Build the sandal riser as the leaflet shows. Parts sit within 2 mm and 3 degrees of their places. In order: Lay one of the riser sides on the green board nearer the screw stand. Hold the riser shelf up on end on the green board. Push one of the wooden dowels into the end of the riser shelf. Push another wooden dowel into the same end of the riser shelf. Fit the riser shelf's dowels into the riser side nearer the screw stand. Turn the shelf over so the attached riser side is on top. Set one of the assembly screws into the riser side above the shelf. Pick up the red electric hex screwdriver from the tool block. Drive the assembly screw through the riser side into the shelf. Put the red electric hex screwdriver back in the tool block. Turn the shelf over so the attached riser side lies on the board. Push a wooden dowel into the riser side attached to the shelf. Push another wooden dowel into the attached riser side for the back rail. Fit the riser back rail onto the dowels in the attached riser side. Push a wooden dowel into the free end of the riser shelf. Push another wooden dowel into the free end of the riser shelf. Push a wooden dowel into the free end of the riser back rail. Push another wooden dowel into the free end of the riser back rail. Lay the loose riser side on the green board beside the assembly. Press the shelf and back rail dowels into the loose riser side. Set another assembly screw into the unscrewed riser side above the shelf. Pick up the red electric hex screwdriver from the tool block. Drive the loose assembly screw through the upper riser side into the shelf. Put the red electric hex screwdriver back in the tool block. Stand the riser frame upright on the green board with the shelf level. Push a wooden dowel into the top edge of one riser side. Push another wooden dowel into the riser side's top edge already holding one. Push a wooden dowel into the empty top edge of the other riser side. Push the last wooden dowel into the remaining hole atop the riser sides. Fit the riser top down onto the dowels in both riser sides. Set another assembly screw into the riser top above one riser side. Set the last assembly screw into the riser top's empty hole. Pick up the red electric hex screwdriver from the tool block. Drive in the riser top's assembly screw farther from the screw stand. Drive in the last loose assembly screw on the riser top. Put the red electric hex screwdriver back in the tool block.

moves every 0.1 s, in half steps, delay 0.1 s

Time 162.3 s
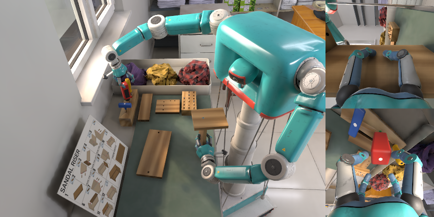C543 R432713542521596515521480596068t500459623i541500623m500541623r460500623e486642560 L533739454492498600570571507019t500519622i520500623m500486622r487500622e592697378

Lt501475484i458497461m502541453r537497464
Lt501475484i458497461m502541453r537497464
R501494502t500507500i493500500m500493500r506500500 L504508499t501475484i458497461m502541453r537497464
R503486500t500512500i488500500m500488500r512500500 L504500499t501475484i458497461m502541453r537497464
R513474497500504500500t500512500i488500500m500488500r512500500 L503486497497500500500t501475484i458497461m502541453r537497464
R536460491500510500500t500512500i488500500m500488500r512500500 L500466497500500503500t501475484i458497461m502541453r537497464
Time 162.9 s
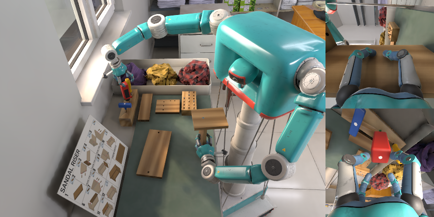C543 R432712542521596515521480596058t500465623i536500623m500536623r464500623e486642561 L533739454492499600570571507019t500519622i520500623m500486622r487500622e592696378

R565460485502516499500t500512500i488500500m500488500r512500500 L493446498500500513500t501475484i458497462m502541454r537497464
R594478480502522499500t500512500i488500500m500487500r512500500 L485444497499500527500t501475484i458497462m502541454r537497464
R615504476500524500500t500503499i496500499m500496499r504500499 L479446496499500540500t501475484i458497461m502541454r537497464
R621528474498520504500t500513494i481500491m500481491r519500491 L475452495499500552500t501475484i458497461m502541454r537497464
R622546472498518507500t500503500i496500500m500496500r504500500e529494551 L478458495500500560500t501475484i458497461m503541454r537497464
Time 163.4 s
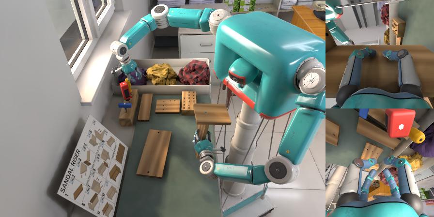C543 R451706537524596513535479591025t500482623i520500623m500520623r480500623e491635577 L530728452492498600556583506019t500519622i520500623m500486622r487500622e592693372

R622554475496516508500t500512494i483500492m500482491r517500492 L482460497498498561500t501475484i458497461m503541454r537497464
R619558478496512508500t500519488i475500482m500474481r525500482 L486464499498498561500t501475484i458497461m503541454r537497464
R617560479496510511500t500498502i503500502m500502502r497500502 L490468500497498562500t501475484i458497461m503541454r537497464
R617562482495510512500t500500501i497500500m500497500r503500500 L494472502497498562500t501475484i458497461m503541454r537497464
R618560483495510512500t500492505i508500505m500508505r492500505 L498474501498498561500t501475484i458497461m503541454r537497464
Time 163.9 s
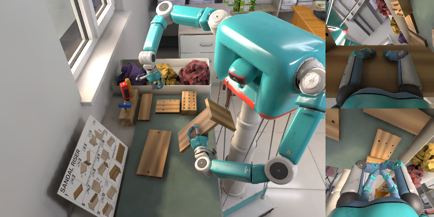C543 R483721531517598508548485586000t500493618i507500617m500506617r493500617e498636587 L525719451493495600501600505019t500519622i520500623m500486622r487500622e592694373

R619560485495508512500t500494503i507500504m500507504r493500504 L503476503498498561500t501475484i458497461m503541454r537497464
R619558485495508512500 L504480505497498562500t501475484i458497461m503541454r537497464
R618556486495508512500 L508482506495498561500t501475484i458497461m503541454r537497464
R612552489495506512500e514580489 L509486505497498559500t501475484i458497461m503541454r537497464
R599546491496506511500m500501500 L512490505495498561500t501475484i458497461m503541454r537497464
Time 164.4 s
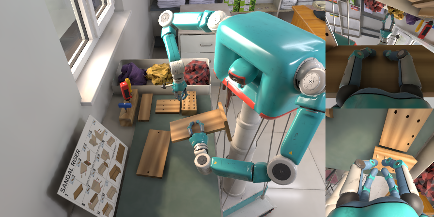C543 R514738527506600502556495583016t500485623i515500623m500514623r485500623e501651589 L526714452494493600445583503019t500519622i520500623m500486622r487500622e594696375

R572532493496504508500 L512494505495498561500t501475484i458497461m503541454r537497464
R543518496 L512496505495500561500t501475484i458497461m503541455r537497464
R517506499 L514500507495500561500t501475484i458497461m503541455r537497464
L514502504495498561500t501475484i458497461m503541455r537497464
R501498502 L514506504495498561500t501475484i458497461m503541455r537497464
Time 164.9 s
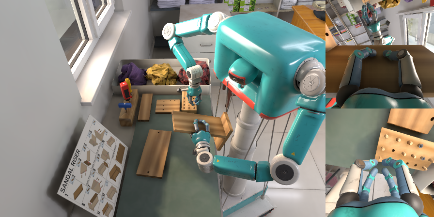C543 R531746525500600500558500581017t500484623i516500623m500515623r484500623e505665587 L529713453497494600408538499019t500519622i520500623m500487622r487500622e598699377

L514510504494500562500t501475484i458497461m503541455r537497464
L514514504494500562500t501475484i458497461m503541455r537497464e515514521
L514516501494500562500t501475484i458497461m503541455r537497464
L513520500495500561500t501475484i458497461m503541455r537497464
L510524500495500561500t501475484i458497461m503541455r537497464
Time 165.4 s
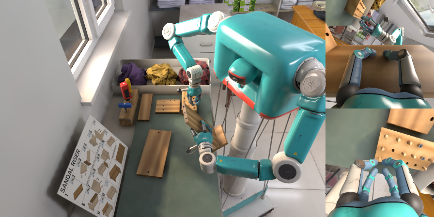C543 R531746525501600500558500581018t500484623i516500623m500515623r484500623e505664587 L532717454498497600402480498019t500519622i520500623m500486622r487500622e602703382

L509526498495500561500t501475484i458497461m503541455r537497464
L507528499494500556500t501475484i458497461m503541455r537497464
L506530498494500543500t501475484i458497461m503541455r537497464
L504528499497500528500t501475484i458497461m503541455r537497464
L503520500499500514500t501475484i458497461m503541455r537497465
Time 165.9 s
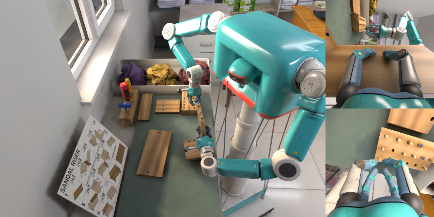C543 R531746525501600500558500581018t500484623i516500623m500515623r484500623e505664587 L534726453498500600425434499019t500519622i520500623m500486622r487500622e604705386

L501510502499500506500t501475484i458497461m503541455r537497464
Lt501475484i458497461m503541455r537497464
Lt501475484i458497461m503541455r537497464
Lt501475484i458497461m503541455r537497465
Lt501475484i458497461m503541455r537497465
L502498499498502501500t501475484i458497461m503541455r537497465
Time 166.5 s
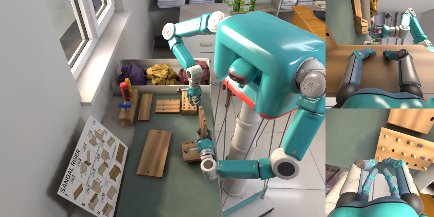C543 R531746525501600500558500581018t500484623i516500623m500515623r484500623e505664587 L534729453498501600429430499019t500519622i520500623m500486622r487500622e603706387

L502502499t501475484i458497461m503541455r537497464
L501508502t501475484i458497461m503541456r537497465
L503514503500502503500t501475484i458497461m503541456r537497465
L503518500t501475484i458497461m503541456r537497465
L503516500t501475484i458497461m503541456r537497465
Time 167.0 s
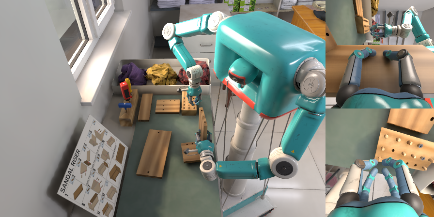C543 R531746525501600500558500581018t500484623i516500623m500515623r484500623e505664587 L534732453500501600430428501019t500519622i520500623m500486622r487500622e602706388

L501510502t501475484i458497461m503541456r537497465
L501506502t501475484i458497461m503541456r537497465
Lt501475484i458497461m503541456r537497465
L500504500t501475484i458497461m503541456r537497465
Lt501475484i458497461m503541456r537497465
Lt501475484i458497461m503541456r537497465
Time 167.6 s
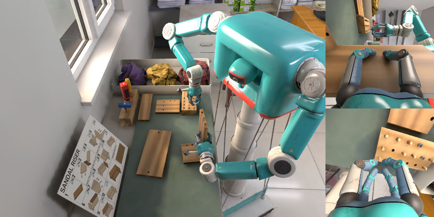C543 R531746525500600500558500581018t500484623i516500623m500515623r484500623e505664587 L534734453500500600431428500019t500519622i520500623m500486622r487500622e601706389

Lt501475484i458497461m503541456r537497465
R500500500 Lt501475484i458497461m503541456r537497465
R498508501 Lt501475484i458497461m503541456r537497465
R500518503501502502500 Lt501475484i458497461m503541456r537497465
R501526502 Lt501475484i458497461m503541456r537497465
R501530502 Lt501475484i458497461m503541456r537497465
R500528500 Lt501475484i458497461m503541456r537497465
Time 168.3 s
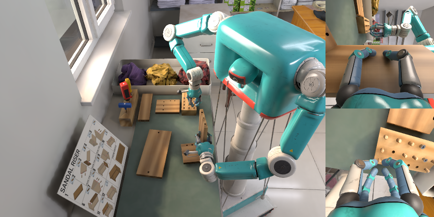C543 R531750525500600501559500581018t500484623i516500623m500515623r484500623e506667586 L534734453500500600431428500019t500519622i520500623m500486622r487500622e601706390

R500522500 Lt501475484i458497461m503541456r537497465
R500514500 Lt501475484i458497461m503541456r537497465
R500506500 Lt501475484i458497461m503541456r537497465
Lt501475484i458497461m503541456r537497465
Lt501475484i458497461m503541456r537497465
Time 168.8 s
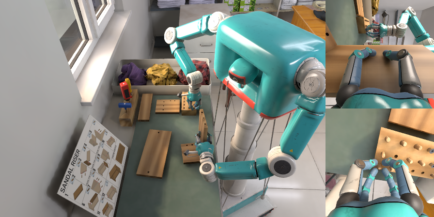C543 R530756525500600500559500581018t500484623i516500623m500515623r484500623e507670585 L534734453500500600431428500019t500519622i520500623m500486622r487500622e601706390

Lt501475484i458497461m503541456r537497465
Lt501475484i458497461m503541456r537497465
Rt500505500i495500500m500495500r505500500 Lt501475484i458497461m503541456r537497465
Lt501475484i458497461m503541456r537497465
Rt500505500i494500500m500494500r506500500 Lt501475484i458497461m503541456r537497465
Rt500505500i494500500m500494500r506500500 Lt501475484i458497461m503541457r537497465
Rt500505500i494500500m500494500r506500500 Lt501475484i458497461m503541457r537497465
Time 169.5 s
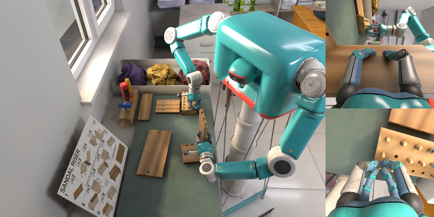C543 R530756525500600500559500581008t500489623i511500624m500511624r489500624e507670585 L534734453500500600431428500019t500519622i520500623m500486622r487500622e601706390

Rt500505500i494500500m500494500r506500500 Lt501475484i458497461m503541457r537497465
Rt500503498i495500497m500495497r505500497 Lt501475484i458497461m503541457r537497465
Rt500506496i490500494m500490494r510500494 Lt501475484i458497461m503541457r537497465
Rt500509493i486500490m500485490r514500490 Lt501475484i458498461m503541457r537497465
Rt500510494i486500491r515500491 Lt501475484i458498461m503541457r537497465
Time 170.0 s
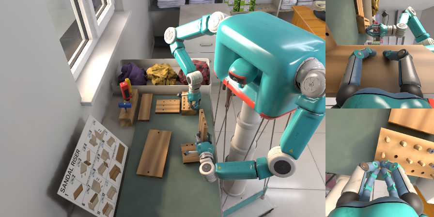C543 R530756525500600500559500581004t500491624i508500624m500508624r491500624e507670585 L534734453500500600431428500019t500519622i520500623m500486622r487500622e601706390

R501498502r514500491 Lt501475484i458498461m503541457r537497465
Rt500509495r514500492 Lt501475484i458498461m503541457r537497465
Lt501475484i458498461m503541457r537497465
Lt501475484i458498461m503541457r537497465
Lt501475484i458498461m503541457r537497465
R500496500 Lt501475484i458498461m503541457r537497465
R500488500 Lt501475484i458498460m503540457r537497465
R499476498 Lt501475484i458498460m503540457r537497465
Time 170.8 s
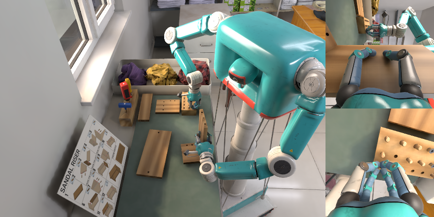C543 R531755525500600500559500581003t500492623i508500623m500508623r492500623e507670586 L534734453500500600431428500019t500519622i520500623m500486622r487500622e600706390

R498462494 Lt501475484i458498460m503540457r537497465
R490452482500502497500e480478488 Lt501475484i458498460m503540457r537497465
R481448461502506493500e466480468 Lt501475484i458498460m503540457r537497465
R470450434504512489500e459490443 Lt501475484i458498460m503540457r537497465
R462458410506516485500e455500423 Lt501474484i458498460m503540457r537497465
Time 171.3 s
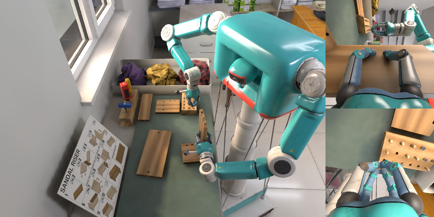C543 R528744519503600501561497579003t500492623i508500623m500508623r492500623e503665583 L534734453500500600431428500019t500519622i520500623m500486622r487500622e600706390

R458468395507518484500e458508408 Lt501474484i458498460m503540457r537497465
R460480388507518486500e466516399 Lt501475484i458498460m503540457r537497465
R468492384504518489500e478522397 Lt501475484i458498460m503540457r537497465
R480508384501516492500 Lt501475484i458498460m503540457r537497465
R493524387497512497500 Lt501474484i458498460m503540457r537497465
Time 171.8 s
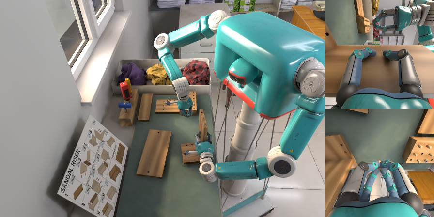C543 R518739490516599505572485567003t500492623i508500623m500508623r492500623e493668559 L534734453500500600431428500019t500519622i520500623m500486622r487500622e601706390

R507538391496510501500 Lt501474484i458498460m503540457r537497465
R515548405493508504500 Lt501474484i458498460m503540457r537497465
R521552428494504505500 Lt501475484i458498460m504540457r537497465
R519548454495502504500 Lt501474484i458498460m504540457r537497465
R511534476 Lt501474484i458498460m504540457r537497465
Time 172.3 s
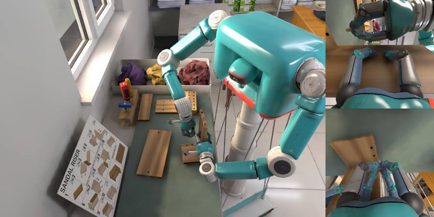C543 R521751465516599500577488563003t500492623i508500623m500508623r492500623e497678535 L534734453500500600431428500019t500519622i520500623m500486622r487500622e601706390

R505520493 Lt501474484i458498460m504540457r537497465
R503508500498500501500 Lt501474484i458498460m504540457r537497465
Lt501474484i458498460m504540458r537497465
Lt501474484i458498460m504540458r537497465
Lt501474484i458498460m504540458r537497465
R500498500 Lt501474484i458498460m504540458r537497465
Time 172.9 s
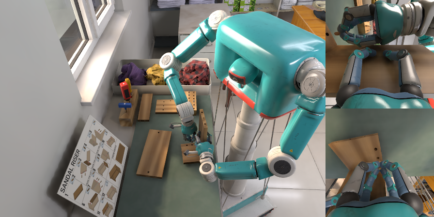C543 R522755463515599499577489563003t500492623i508500623m500508623r492500623e500681532 L534734453500500600431428500019t500519622i520500623m500486622r487500622e600706390

R500500497 Lt501474484i458498460m504540458r537497465
R500502497 Lt501474484i458498460m504540458r537497465
R499506496 Lt501474484i458498460m504540458r537497465
R499510496 Lt501474484i458498460m504540458r537497465
R500514497 Lt501474484i458498460m504540458r537497465
R502514499i487499492r514499492 Lt501474484i458498460m504540458r537497465
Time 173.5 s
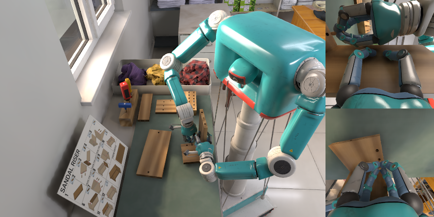C543 R521757462515599499577489563003t500492623i508500623m500508623r492500623e501682531 L534734453500500600431428500019t500519622i520500623m500486622r487500622e600706390

R504512499 Lt501474484i458498460m504540458r537497465
R503510500 Lt501474484i458498460m504540458r537497465
R503506500 Lt501474484i458498460m504540458r537497465
Ri488499493r514499492 Lt501474484i458498460m504540458r537497465
R500502503 Lt501474484i458498460m504540458r537497465
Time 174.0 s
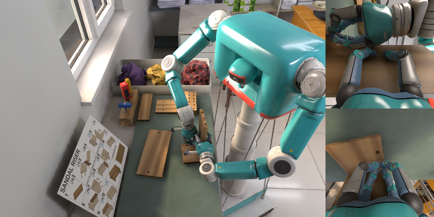C543 R522760462515599499577489563003t500492623i508500623m500508624r492500623e502684530 L534734453500500600431428500019t500519622i520500623m500486622r487500622e600706390

Lt501474484i458498460m504540458r537497465
Lt501474484i458498460m504540458r537497465
Lt501474484i458498460m504540458r537497465
Lt501474484i458498460m504540458r537497465
Rt500505497i493499496m500491495r509499495 Lt501474484i458498460m504540458r537497465
R498500501t500501499i499500499m500498499r502500499 Lt501474484i458498460m504540458r537497465
R498498501t500499500i501500500m500501500r499500500 Lt501474484i458498460m504540458r537497465
R498492501t500497500i502500500m500502500r498500500 Lt501474484i458498460m504540458r537497465
R498486501t500496500i503500500m500503500r497500500 Lt501474484i458498460m504540458r536497465
R500480500i503500500 Lt501474484i458498460m504540458r536497465
R502478499t500499500 Lt501474483i458498459m504540458r536497465
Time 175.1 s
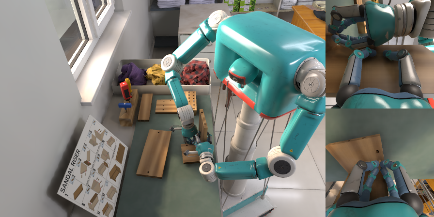C543 R522759462515599499577489563009t500489623i510500623m500511624r488500624e501683530 L534734453500500600431428500019t500519622i520500623m500486622r487500622e600706390

R502482499m500502499r498500499 Lt501474483i458498459m504540458r536497465
R503488500t500499500i501500500 Lt501474483i458498459m504540458r536497465
Ri501500500 Lt501474483i458498459m504540458r536497465
Lt501474483i458498459m504540458r536497465
Lt501474483i458498459m504540458r536497465
Lt501474483i458498459m504540458r536497465
Rt500504500i495500500m500496500r504500500 Lt501474484i458498460m504540459r536497466
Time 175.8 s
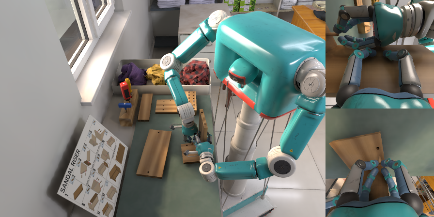C543 R522756462515599499577489563013t500487623i513500623m500513623r486500623e500682531 L534734453500500600431428500019t500519622i520500623m500486622r487500622e600706390

Lt501474484i458498460m504540459r536497466
Rt500504500m500495500r504500500 Lt501474483i458498459m504540458r536497465
Rt500504500i495500500m500495500r505500500 Lt501474483i458498459m504540458r536497465
Rt500504500i495500500m500495500r505500500 Lt501474484i458498460m504540459r536497466
Rt500504500i495500500m500495500r505500500 Lt501474484i458498460m504540459r536497466
Rt500505500i495500499m500494500r506500500 Lt501474484i458498460m504540459r536497466
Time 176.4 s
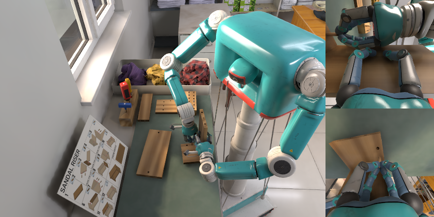C543 R522756462515599499577489563003t500492623i508500624m500509624r491500624e500682531 L534734453500500600431428500019t500519622i520500623m500486622r487500622e600706390

Rt500503498i493500496m500494497r505500497 Lt501474484i458498460m504540459r536497466
Rt500506497i490500495m500491495r508500496 Lt501474483i458498459m504540459r536497465
R500500500t500506497i490500495m500491495r509500495 Lt501474483i458498459m504540459r536497465
R500506500 Lt501474483i458498459m504540459r536497465
R501518504 Lt501474483i458498459m504540459r536497465
R502526506t500506497r508500496 Lt501474483i458498459m504540459r536497465
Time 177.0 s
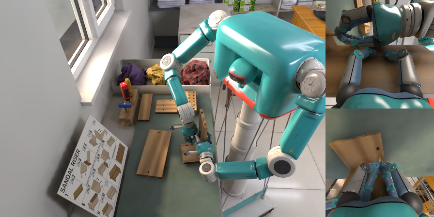C543 R522756462515599499577489563001t500493624i507500625m500507624r493500624e501682530 L534734453500500600431428500019t500519622i520500623m500486622r487500622e600706390

R502528506t500508496i488500495m500488494r512500494 Lt501474483i458498459m504540459r536497465
R504528507 Lt501474483i458498459m504540459r536497465
Lt501474483i458498459m504540459r536497465
R504510507i488500494 Lt501474483i458498459m504540459r536497465
R503492503 Lt501474483i458498459m504540459r536497465
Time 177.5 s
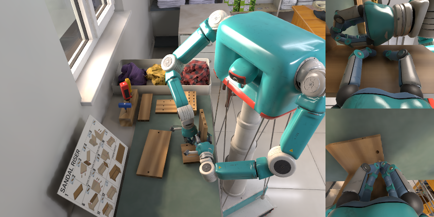C543 R522759462515599498577490563000t500496623i505500625m500506624r494500624e502683531 L534734453500500600431428500019t500519622i520500623m500486622r487500622e600706390

R503478500 Lt501474483i458498459m504540459r536497465
R503470497i488500493 Lt501474483i458498459m504540459r536497465
R500472497t500507496i487500491m500488493r513500493 Lt501474483i458498459m504540459r536497465
R499484498t500509495i485500490m500486492r515500492 Lt501474483i458498459m504540459r536497465
Ri483500489m500485491r516500491 Lt501474483i458498459m504540459r536497465
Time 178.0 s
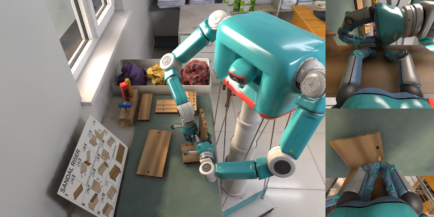C543 R522755462515599499577489563000t500495624i507500626m500506624r493500625e500682531 L534734453500500600431428500019t500519622i520500623m500486622r487500622e600706390

R500496500t500511494i481500489m500483490r517500490 Lt501474483i458498459m504540459r536497465
Rt500511493i480500487m500482488r518500488 Lt501474483i458498459m504540459r536497465
Ri481500488m500483489r518500489 Lt501474483i458498459m504540459r536497465
R501498502t500505497i489500494m500491495r510500495 Lt501474483i458498459m504540459r536497465
R497496513t500502498i493500495m500495496r506500496 Lt501474483i458498459m504540459r536497465
R492492528t500495499i501500497m500503498r498500498 Lt501474483i458498459m504540459r536497465
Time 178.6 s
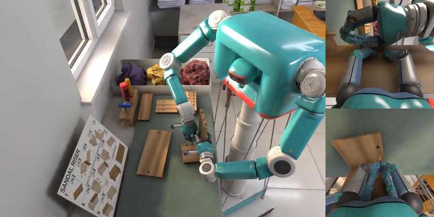C543 R522754462515599499577489563000t500494623i507500625m500506624r493500625e500681531 L534734453500500600431428500019t500519622i520500623m500486622r487500622e600706390

R483484552502500499500t500490500i508500498m500509499r492500499 Lt501474483i458498459m504540459r536497465
R478476577t500490500i509500499m500510500r491500499 Lt501474483i458498459m504540459r536497465
R479470597504500499500r493500500 Lt501474483i458498459m504540459r536497465
R483468609t500497500m500504500 Lt501474483i458498459m504540459r536497465
R490470614504500502500i502500500 Lt501474483i458498459m504540459r536497465
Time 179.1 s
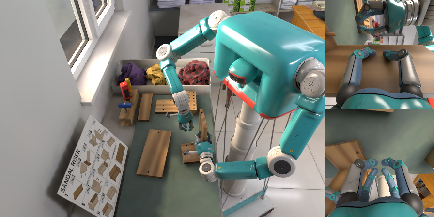C543 R517749481515599501577488562018t500484623i515500623m500515623r485500623e496677546 L534734453500500600431428500019t500519622i520500623m500486622r487500622e600706390

R498472615503500503500e500454604 Lt501474483i458498459m504540459r536497465
R508476615502500506500t500501500i499500500r501500500 Lt501474483i458498459m504540459r536497465
R518482614500500510500 Lt501474484i458498459m504540460r536497466
R525496609499500514500 Lt501474484i458498459m504540460r536497466
R527506597497500515500 Lt501474483i458498459m504540460r536497465
